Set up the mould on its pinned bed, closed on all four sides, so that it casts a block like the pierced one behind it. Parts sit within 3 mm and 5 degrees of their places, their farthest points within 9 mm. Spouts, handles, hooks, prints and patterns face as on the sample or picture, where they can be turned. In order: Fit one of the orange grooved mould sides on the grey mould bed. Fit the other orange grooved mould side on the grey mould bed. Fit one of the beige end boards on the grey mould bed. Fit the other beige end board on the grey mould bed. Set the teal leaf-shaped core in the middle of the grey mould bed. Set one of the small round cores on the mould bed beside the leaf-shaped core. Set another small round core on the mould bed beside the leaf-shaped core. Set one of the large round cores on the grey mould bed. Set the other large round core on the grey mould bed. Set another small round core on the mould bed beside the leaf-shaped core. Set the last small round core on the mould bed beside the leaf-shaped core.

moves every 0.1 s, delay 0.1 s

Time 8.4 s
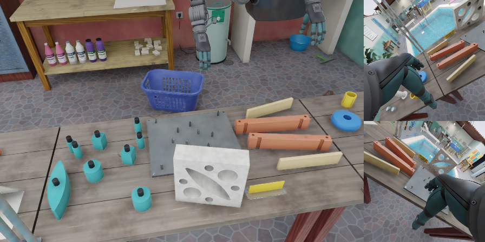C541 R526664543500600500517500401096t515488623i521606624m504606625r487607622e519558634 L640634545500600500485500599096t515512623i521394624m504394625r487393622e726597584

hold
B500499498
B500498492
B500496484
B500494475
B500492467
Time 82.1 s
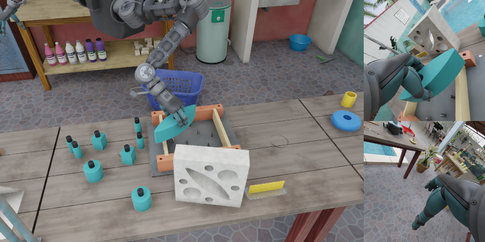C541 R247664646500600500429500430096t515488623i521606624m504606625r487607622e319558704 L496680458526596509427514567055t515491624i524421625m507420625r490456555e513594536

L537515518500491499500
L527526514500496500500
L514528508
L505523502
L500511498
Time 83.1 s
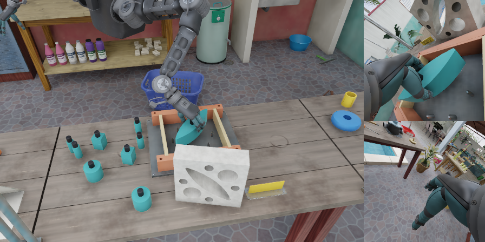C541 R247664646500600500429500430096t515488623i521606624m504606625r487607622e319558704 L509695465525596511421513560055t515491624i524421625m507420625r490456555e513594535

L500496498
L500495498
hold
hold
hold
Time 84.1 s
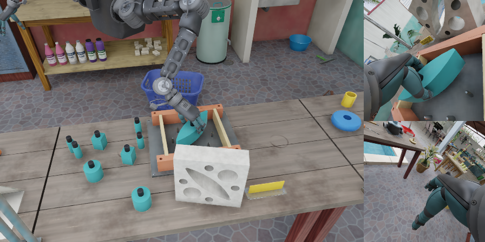C541 R247664646500600500429500430096t515488623i521606624m504606625r487607622e319558704 L509698464524596511421513560055t515491625i523420625m506420625r490456555e512595534

L500511499
L500509499
L500507499
hold
L501498499
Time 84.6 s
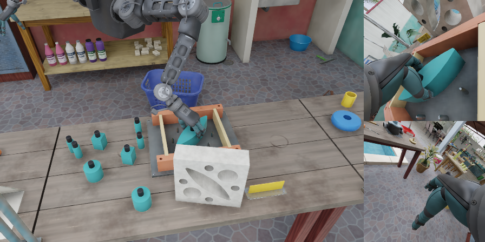C541 R247664646500600500429500430096t515488623i521606624m504606625r487607622e319558704 L509704464524596511421513560056t515491625i523420625m506420625r490456555e511598531

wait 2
L500499500t501478498i499510499m500510498
Lt500493500i500503500m500504500
Lt500501500i500499500m500499500
Lt500503500i500497500m500497500
L500499500t500504500i500495500m500495500
Lt500511499i500485499m500485499r500502504
Lt500509500i500488500m500488500r500503506
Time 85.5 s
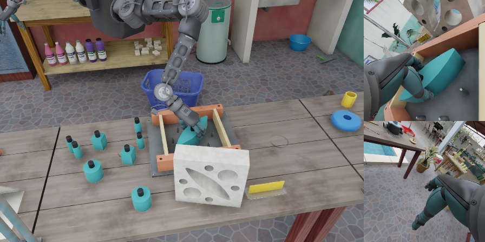C541 R247664646500600500429500430096t515488623i521606624m504606625r487607622e319558704 L509704464524596510421513560064t515495625i523416626m506416626r490457555e511597531

Lt500504500i500492500r500502507
Lt500499500i500499500m500499500r500501506
Lr500500505
L499501501
Lr500500502
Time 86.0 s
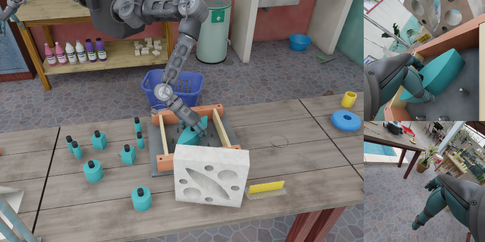C541 R248664646500600500429500430096t515488623i521606624m504606625r487607622e319558704 L509704464524596510421513560079t515501624i524406625m506406625r490459565e511598531

hold
hold
L501490500t500488500i500512500m500512500e504498508
L500477500
L499465499t500489500i500512500m500512500
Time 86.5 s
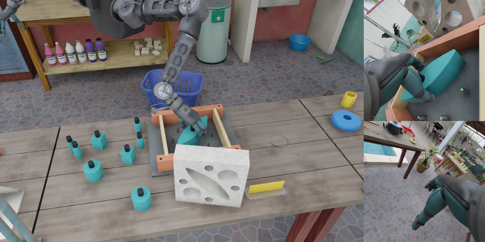C541 R247664646500600500429500430096t515488623i521606624m504606625r487607622e319558704 L509699464524596510421513560062t515493625i524415625m506415625r490459566e513596534

L495459498500499501500i500510500m500510500
L480467496499499503500t500495500i500503500m500503500r500500499
L464480495498499505500t501485498i500507499m500507498r500500497
L455491494498499506500t500497500i500503500m500503500r500501500
L453498494497498506500t500496500r500500501
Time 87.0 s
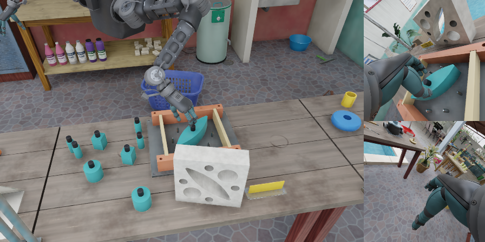C541 R247664646500600500429500430096t515488623i521606624m504606625r487607622e319558704 L496685462518598508419510558039t516480624i524425625m506425624r490460564e513594537

L452502494497498506500t500496500i500503500m500503500r500500501
L452503493497498507500t501485497i499508499m500507498r500499498
L452503493497499507500t499500500i500499500m500499500r500500501
L453504494497499506500t499505501m500497501r500500501
L454505494497498506500
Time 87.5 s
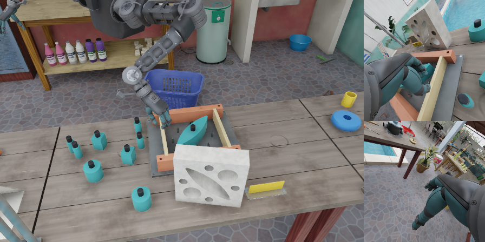C541 R248664646500600500429500430096t515488623i521606624m504606625r487607622e319558704 L469686459506600503417503556035t515477624i523427625m506427625r490460566e509602525

L457506494497498506500
L466507495498499504500
L477508497
L489506499
hold
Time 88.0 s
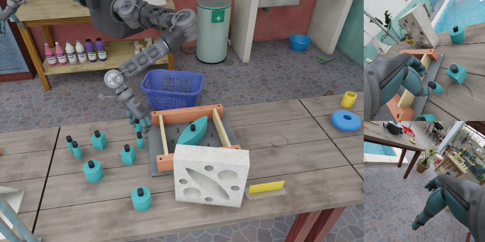C541 R247664646500600500429500430096t515488623i521606624m504606625r487607622e319558704 L453690457500600501416500554041t515481625i523425625m506425625r490459566e503609516

hold
hold
L500508500t500493500i500505500m500505500
L500517500500500501500
L500521500i500505500m500505500
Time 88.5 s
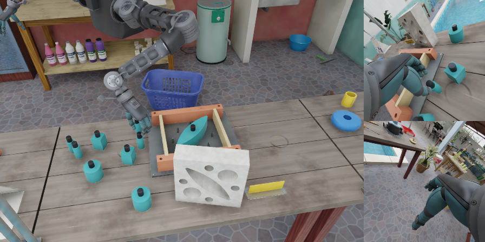C541 R247664646500600500429500430096t515488623i521606624m504606625r487607622e319558704 L453693457500600501416500554033t515477625i524429625m506429625r490459566e502610516

L500518500t500498500i500501500m500501500
L500510500t501493498i500503499m500504499r500500499
Lt500499500i501500500m500501500r500501500
L500501500t501494499i500503500m500503499r500500499
Lt501491498i499504500m500504499r500500497
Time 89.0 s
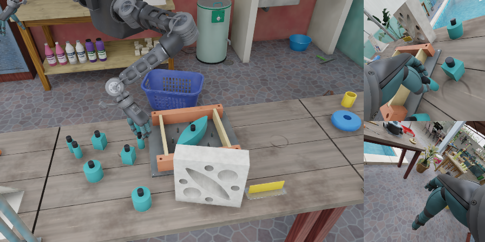C541 R248664646500600500429500430096t515488623i521606624m504606625r487607622e319558704 L453698457500600500416499554025t515472624i524431625m506432625r490460566e501611514

Lt500497500i500505500m500505500r500500501
Lt499499501i500504500r500500501
Lt499503501i500499500m500499501
Lt500494498i499502499m500500499r500500499
Lt502486495i499505498m500503498r500500497
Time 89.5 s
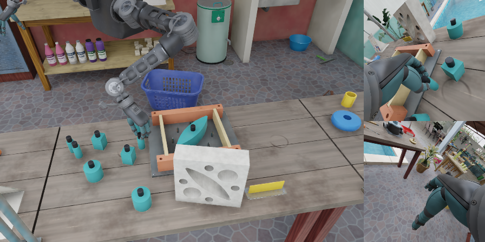C541 R247664646500600500429500430096t515488623i521606624m504606625r487607622e319558704 L453698457500600501416499554018t515468624i523435625m506435625r490460566e501611514

Lt501483495i499509498m499508497
Lt501486496m499509497r500500497
Lt501490497i499508498m500507498r500500497
Li499507498
Lr500500497
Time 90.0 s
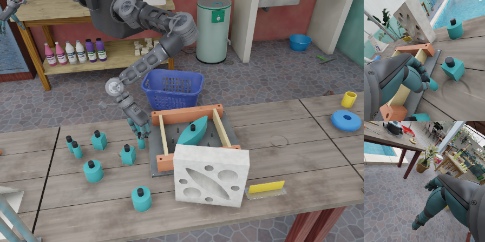C541 R247664646500600500429500430096t515488623i521606624m504606625r487607622e319558704 L453698457500600501416499554014t515466624i523437625m506436625r490460561e501611514

Lr500499497
L500499500
L501494500
L502486500r500499498
L508474501500498500500
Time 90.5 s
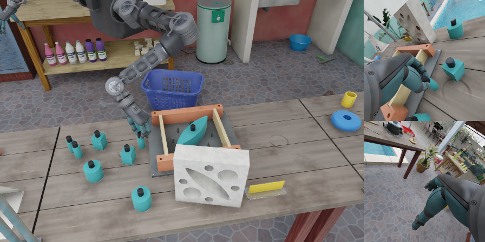C541 R247664646500600500429500430096t515488623i521606624m504606625r487607622e319558704 L454696457500600501416499554014t515466624i523437625m507436625r490459558e502610515

L516465502500496500500e513489517
L527461504500493500500t501487496r500499499
L535462506500490500500t501486496i499507498m499507498
L543468507500489499500i499508498
L547476507500489499500
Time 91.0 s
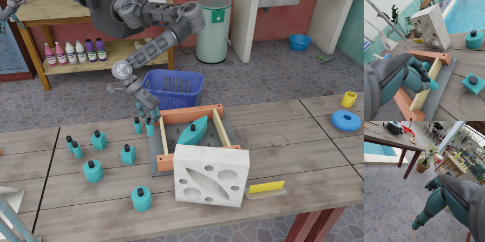C541 R247664646500600500429500430096t515488623i521606624m504606625r487607622e319558704 L469677460500600500409500541014t515466624i523437625m506437625r490457556e511602528

L551483508500489500500
L553488509500489500500e512488531
L554490509500489499500
L553492508500489499500
L554494508500489499500
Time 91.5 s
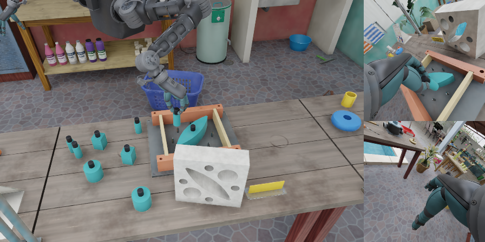C541 R247664646500600500429500430096t515488623i521606624m504606625r487607622e319558704 L495671463500600500403500524014t515466624i523437625m506437625r490457556e516596541

L554498509500488499500
L553503509500488499500
L551511508500489500500e503502510
L543523507499490500500
L532533506499492499500
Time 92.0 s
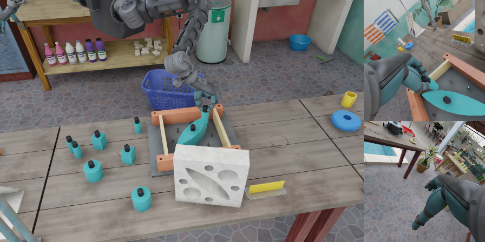C541 R248664646500600500429500430096t515488623i521606624m504606625r487607622e319558704 L525675468500600500400500501014t515466624i523437625m506437625r490457556e519594551

L517533503500495499500
L506527501
L501515500
hold
hold
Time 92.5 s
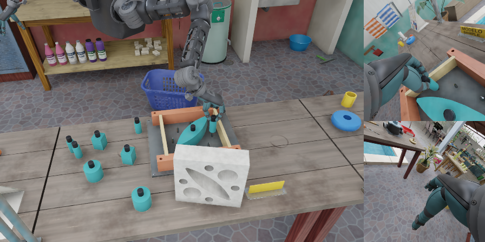C541 R247664646500600500429500430096t515488623i521606624m504606625r487607622e319558704 L530687469501600500400501496014t515466624i523437625m506437625r490457556e518596547

hold
hold
L500507499
L500514499
L499516500501500501500
L500515500
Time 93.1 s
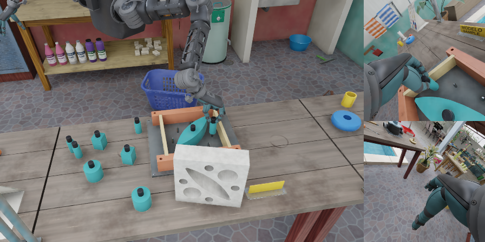C541 R247664646500600500429500430096t515488623i521606624m504606625r487607622e319558704 L529691469501600500400501496014t515466624i523437625m506437625r490457556e518598545

L500513500
L499510500
L500506500
hold
hold
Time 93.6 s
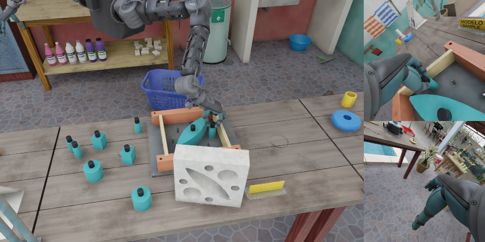C541 R248664646500600500429500430096t515488623i521606624m504606625r487607622e319558704 L529696469500600501400500496014t515466624i523437625m506437625r490457556e517599543

hold
Lt500493498i499504499m500504499
L500500500t500501500i500501500m500501500
Lt500502500i500498500m500498500
Lt500504500i500496500m500496500
Lt500511500i500489500m500489500r500501502
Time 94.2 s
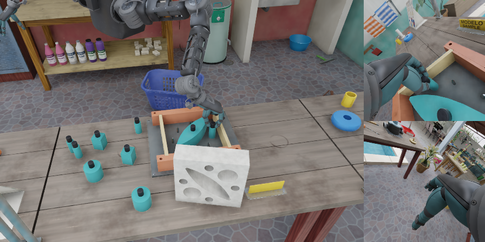C541 R248664646500600500429500430096t515488623i521606624m504606625r487607622e319558704 L529696469500600501400500496018t515468624i523436625m506436625r490457556e517599543

Lt500513500i500489500m500488500r500501505
L500499500t500510500i500493500m500493500r500501505
Lr500501506
L500498500r500501505
L499488500r500501504
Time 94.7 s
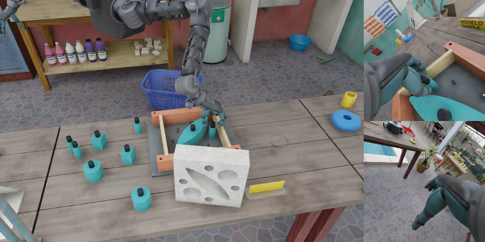C541 R247664646500600500429500430096t515488623i521606624m504606625r487607622e319558704 L529696469500600501400500496040t514481624i523425625m506425625r490459562e517599543

L495478501500500499500r500501503e503496511
L481475503500503499500
L465480505500506500500
L454489506500510500500
L449496506500512500500
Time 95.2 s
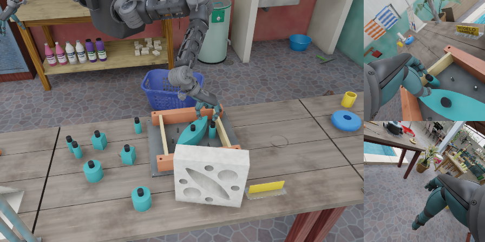C541 R248664646500600500429500430096t515488623i521606624m504606625r487607622e319558704 L521686470501600501400501500041t514481624i523425625m506425625r490460566e518596547

L447500507500513501500
L447501507501513501500
L448501507501513500500
L448502507500513500500e496507485
L447503507500513501500e496509484
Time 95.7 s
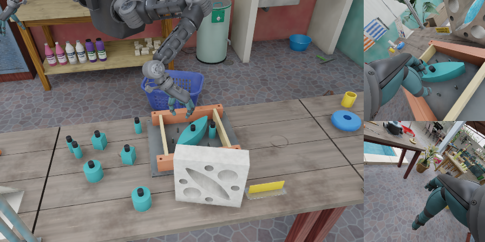C541 R247664646500600500429500430096t515488623i521606624m504606625r487607622e319558704 L491685474502600501404501527041t514481624i523425625m506425625r490460566e517596542

L447504507500513501500e495512480
L448504507500513500500
L448504507500513500500
L449505507501512501500
L452505506501511501500
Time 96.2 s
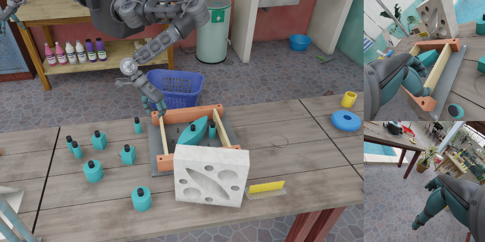C541 R247664646500600500429500430096t515488623i521606624m504606625r487607622e318558704 L462687479501600500413501550041t514481624i523425625m506425625r490460566e512603529

L462507505500507500500
L474509504500503500500
L487507502
hold
hold
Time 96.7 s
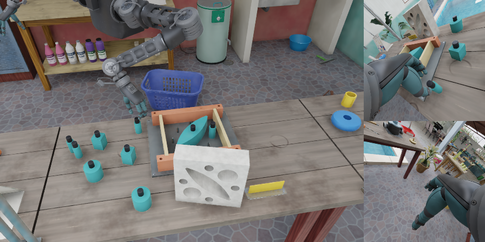C541 R247664646500600500429500430096t515488623i521606624m504606625r487607622e319558704 L447690481501600500418501557041t514481624i523425625m506425625r490460566e506608520

hold
hold
hold
L501508500t501495500i500504500m501505500
L501516500
L500519500i500505500m500505500
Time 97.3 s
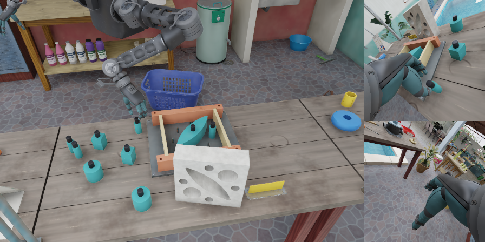C541 R248664646500600500429500430096t515488623i521606624m504606625r487607622e319558704 L448693481501600501418501557037t515479624i523427625m506427625r490460566e505609519

L500517500500500501500t500497500i500504500m500504500
L500511500t500499500i500501500m500501500
Lt500494499i500503499m500503499r500500499
Lt500499500i500501500m500501500r500499500
Lt500493499i500504500m500504499r500500498
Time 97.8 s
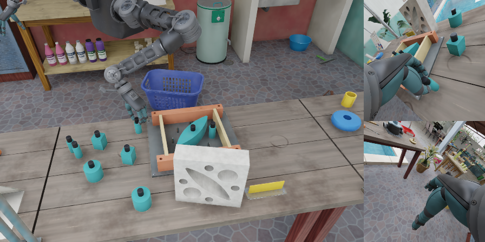C541 R247664646500600500429500430096t515488623i521606624m504606625r487607622e319558704 L448699481500600501418500557026t515474624i523432625m506432625r490460566e504610518

Lt500501500i500499500m500501500r500500501
Lt500498500i500503500m500504500
Lt500497501i500504500m500504501r500500501
Lt500492501i500508501
Lt500497500i500504500m500505500
Lt500501500i500505500m500501500
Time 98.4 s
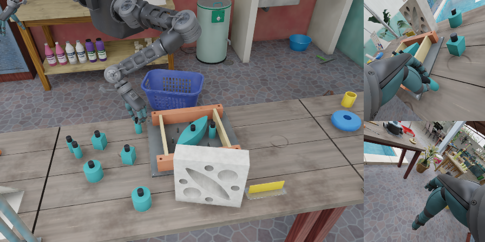C541 R247664646500600500429500430096t515488623i521606624m504606625r487607622e319558704 L448698481500600500418500557016t515469625i523438626m506437626r490460566e504610518

Lt501494498i500502499m500504498r500500499
Lt501486496i499505498m500506497r500500497
Lt502480494i499506498m499508497
Li499507497r500500497
Lm499508497r500500497
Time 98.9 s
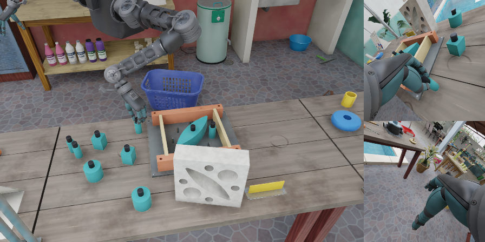C541 R247664646500600500429500430096t515488623i521606624m504606625r487607622e319558704 L448699481500600501418500557014t516468624i524439625m506439625r490460563e504610518

Lt501484495i499508497
Lr500500497
L500499500
L500494500r500499497
L502488500
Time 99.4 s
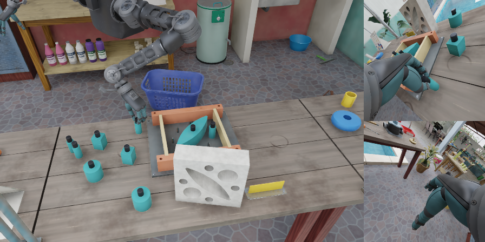C541 R247664646500600500429500430096t515488623i521606624m504606625r487607622e319558704 L448698481500600501418500557014t515468624i524439625m506439625r490460560e504610518

L505478500500498500500
L509469501500496500500r500499498
L518463502500493500500
L527462503500489499500e516488528
L537469504500487499500r500499499e518489534
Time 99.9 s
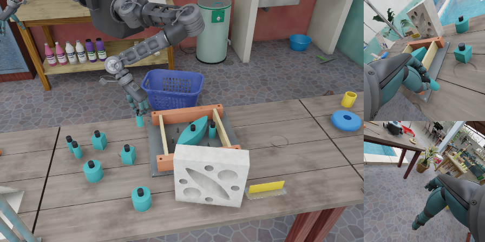C541 R247664646500600500429500430096t515488623i521606624m504606625r487607622e319558704 L454683481500600500413500550014t515468624i524439625m506439625r490458556e511604528

L543479504501488500500
L547490505501488500500
L549497505500488499500
L550499505500487499500
L551499505500487499500
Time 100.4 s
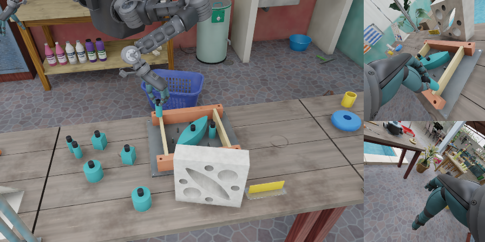C541 R247664646500600500429500430096t515488623i521606624m504606625r487607622e319558704 L478676484501600501404501528014t515468624i524439625m506439625r490457556e518596547

L550500505500488499500e505493528
L549503505500488500500e504496525
L542512504500489500500e502498514
L533521504500490499500e501501503
L518524502500494499500
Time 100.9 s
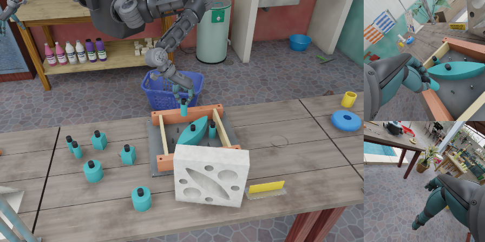C541 R248664646500600500429500430096t515488623i521606624m504606625r487607622e319558704 L503679486501600502400501506014t515468624i524439625m506439625r490457556e520594557

L506522500
L501513500
hold
hold
hold
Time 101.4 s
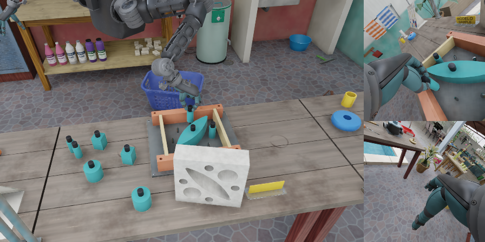C541 R247664646500600500429500430096t515488623i521606624m504606625r487607622e319558704 L506687486501600502400501503014t515468624i524439625m506439625r490457556e520595555

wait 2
L500503500501499500500
L499507500
L499510499501500500500
L500512499i498509497
L501513500501500500500
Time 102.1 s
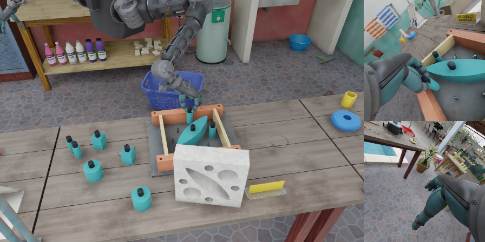C541 R247664646500600500429500430096t515488623i521606624m504606625r487607622e319558704 L506690486501600503400501502014t515468624i524439625m506439625r490457556e519596552

L500513500
L499511500
L500508500
L500504500
hold
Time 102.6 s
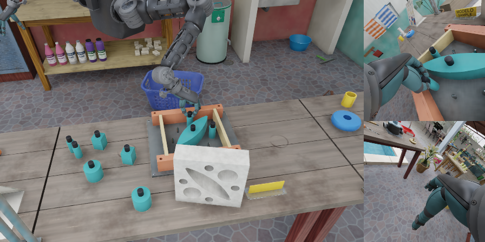C541 R247664646500600500429500430096t515488623i521606624m504606625r487607622e319558704 L506696486501600504400501502013t515468624i524439625m506439625r490457556e519597549

hold
Lt501488496i499507498m500506497
L500499500t500496499i500502499m500502499
Lt500501500i500499500m500499500
Lt500503500i500497500m500497500
Lt500505500i500495500m500495500
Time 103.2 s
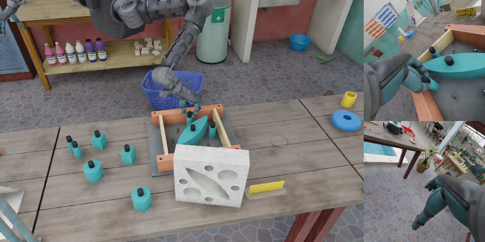C541 R247664646500600500429500430096t515488623i521606624m504606625r487607622e319558704 L506696486501600504400501502016t515469624i524438625m506438625r490457556e519597549

Lt500513500i500486500m500486500r500502504
Lt500511500i500489500m500488500r500503506
Lt500507500m500492500r500503507
Lm500499500r500501506
L500498500r500500504
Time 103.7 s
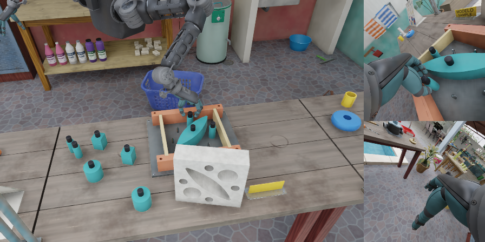C541 R247664646500600500429500430096t515488623i521606624m504606625r487607622e319558704 L506696486501600504400501502041t515481624i524425625m506425625r490460562e519597549

L500487499r500499503
L498477494500501500500
L492476480500504500500e499503496
L485480465500507500500e498509484
L480489456500511500500
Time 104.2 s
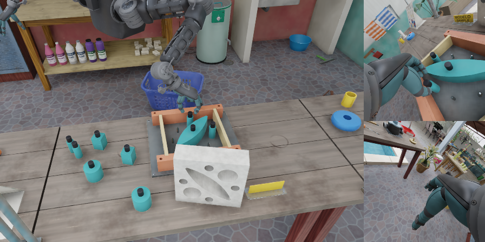C541 R248664646500600500429500430096t515488623i521606624m504606625r487607622e319558704 L503687480501600504400501506041t515481624i524425625m506426625r490459566e519598548

L479497452500514500500
L478500451499515501500
L478500451499516501500
L479501450499516500500
L479502451499516500500
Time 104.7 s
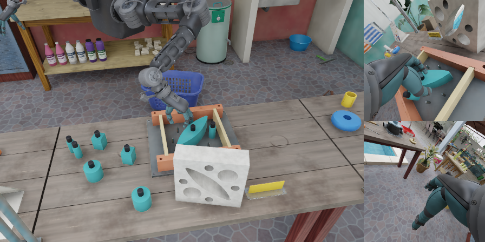C541 R248664646500600500429500430096t515488623i521606624m504606625r487607622e319558704 L492685454501600503405500532041t515481624i524425625m506426625r490459566e512604530

L479502451499516500500
L479502451499516500500
L479502451499516501500
L479502451498516501500
L479502451498516500500
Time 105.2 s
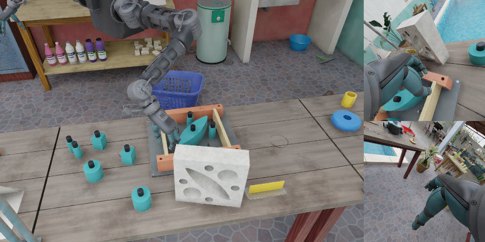C541 R247664646500600500429500430096t515488623i521606624m504606625r487607622e319558704 L480686427501600502419499559041t515481624i524425625m506426625r490459566e502612515

L479502451499516500500
L479502450499516501500
L479502450499516501500
L479503452499514500500
L480504455499511500500
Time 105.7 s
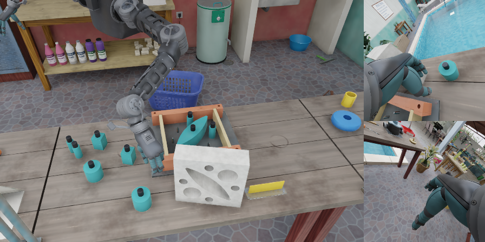C541 R248664646500600500429500430096t515488623i521606624m504606625r487607622e319558704 L468687401500600501440499580041t515481624i524425625m506426625r490459566e485622502

L485506464499507500500e460511480
L491508476499503500500
L496504488498501500500
hold
hold
